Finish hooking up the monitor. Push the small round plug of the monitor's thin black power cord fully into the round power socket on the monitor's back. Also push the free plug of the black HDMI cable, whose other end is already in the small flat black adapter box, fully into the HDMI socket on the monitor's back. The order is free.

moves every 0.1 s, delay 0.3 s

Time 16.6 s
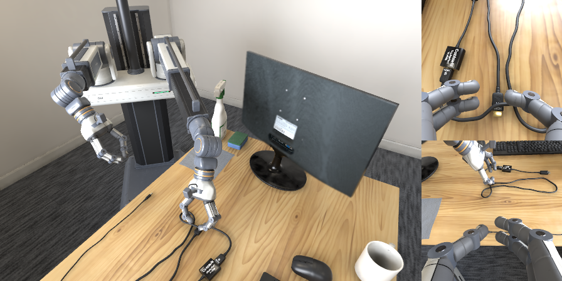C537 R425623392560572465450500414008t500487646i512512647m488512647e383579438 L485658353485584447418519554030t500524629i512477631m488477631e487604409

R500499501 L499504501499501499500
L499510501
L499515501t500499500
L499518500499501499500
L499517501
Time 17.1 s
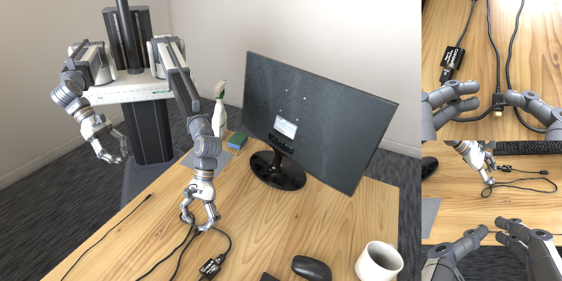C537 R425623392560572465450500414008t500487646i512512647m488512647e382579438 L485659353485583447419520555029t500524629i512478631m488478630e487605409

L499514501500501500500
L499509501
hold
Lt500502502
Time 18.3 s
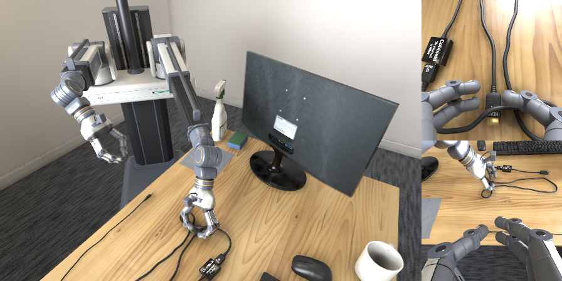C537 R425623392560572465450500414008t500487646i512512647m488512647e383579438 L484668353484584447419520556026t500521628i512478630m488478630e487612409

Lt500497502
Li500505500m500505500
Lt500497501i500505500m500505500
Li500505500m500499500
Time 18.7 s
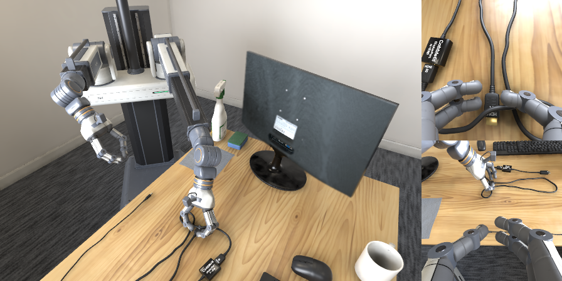C537 R425623392560572465450500414008t500487646i512512647m488512647e383579438 L484668353484584447420520556021t500519628i512481630m488481630e487612409

Lt500501500i500505500m500499500
Lt500502500i500505500
Li500505500
Li500505500
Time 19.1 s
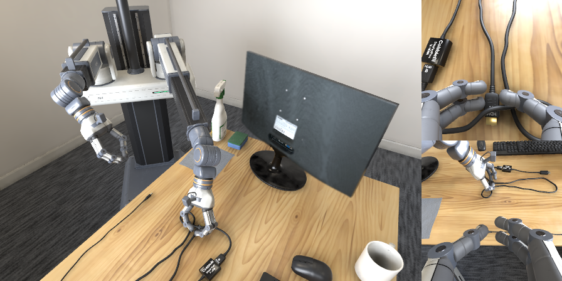C537 R425623392560572465450500414008t500487646i512512647m488512647e383579438 L484668353484583447420520556015t500518630i512486630m488484631e487612409

Li500505500
Li500505500
Li500505500
Li500505500
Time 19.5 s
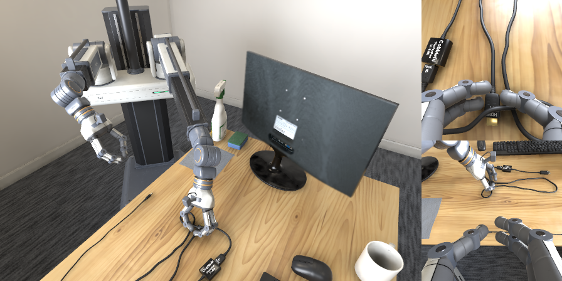C537 R425623392560572465450500414008t500487646i512512647m488512647e383579438 L484668353484583447420520556014t500519629i512492630m488483631e487612409

Lt500496500i500501499m500502499
Lt500493498i500503498m500506498
Lt500494501i500502500m500505500
Lt500497500i500502500m500502500
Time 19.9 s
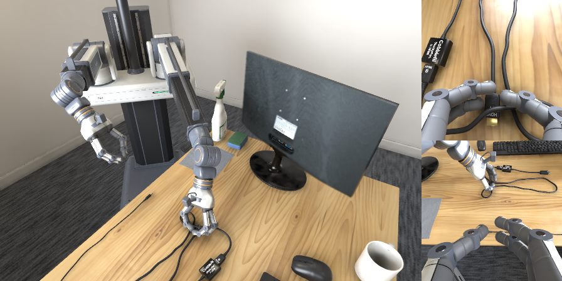C537 R425623392560572465450500414008t500487646i512512647m488512647e383579438 L484668353484583447420520556011t500519629i512498631m488483631e487612409

Lt500494498i500504499m500505498
Lt500490495i500507496m500509496
Lt500489495
Lm500509496
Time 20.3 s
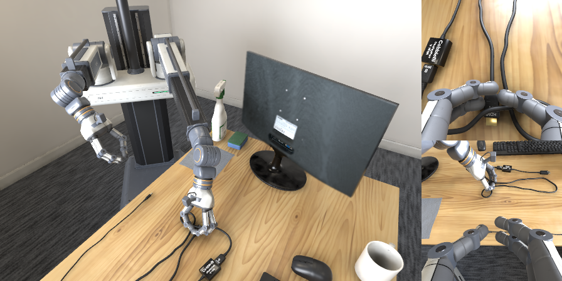C537 R425623392560572465450500414008t500487646i512512647m488512647e383579438 L484668353484583447420520556007t500516629i512500630m488484631e487612409

hold
hold
L499499497498500500500m500510496
L497497494496500500500
L495496491495500501500
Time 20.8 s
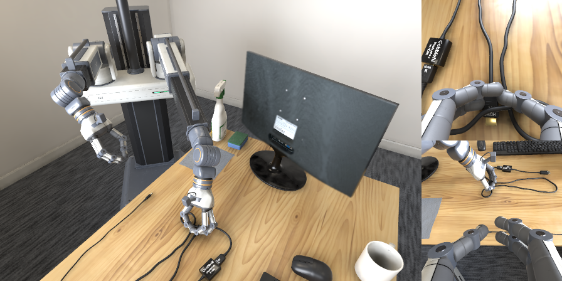C537 R425623392560572465450500414008t500487646i512512647m488512647e383579438 L484668353484583447420520556003t500515629i512505627m488484631e487612409

L493494490495500501500
L494491491496500501500
L495488493497500501500t500490494m500511495
L497486496
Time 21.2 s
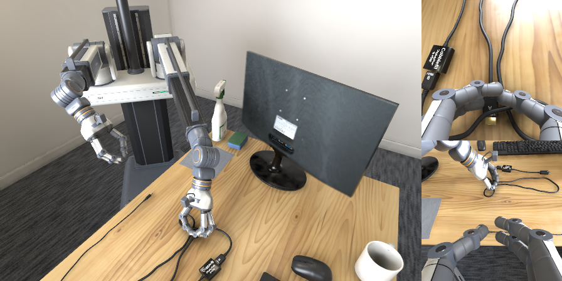C537 R425623392560572465450500414008t500487646i512512647m488512647e383579438 L483667351484581444419522555003t500514630i512505628m488484632e486613409

L499485499
L500485501500500499500
L500488502501500499500
L500492501
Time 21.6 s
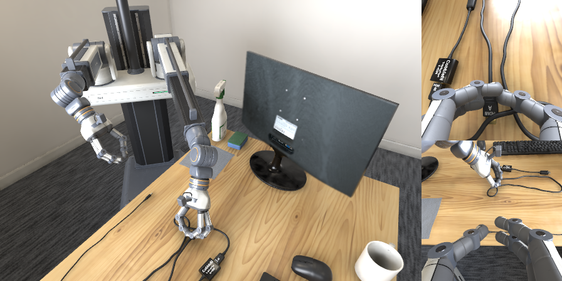C537 R425623392560572465450500414008t500487646i512512647m488512647e383579438 L480662348483578441419523554003t500514630i512505628m488483632e485611408

L500496501
hold
hold
hold
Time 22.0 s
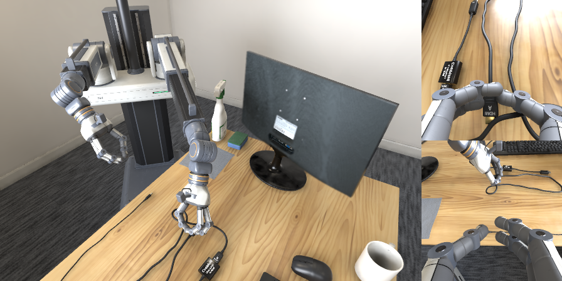C537 R425623392560572465450500414008t500487646i512512647m488512647e383579438 L480659348483579441419523554003t500514630i512505628m488483632e484607408

hold
hold
L499501498498500501500
L497503495495500502500
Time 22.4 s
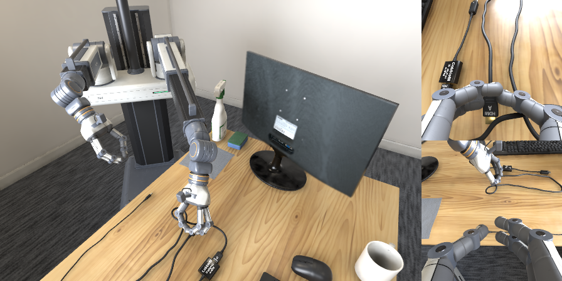C537 R425623392560572465450500414008t500487646i512512647m488512647e383579438 L480659348483579441419523554003t500514630i512505628m488483632e484607408

L496504493494500503500
L496504492493500503500
L497503492493500502500
L498500493495499501500
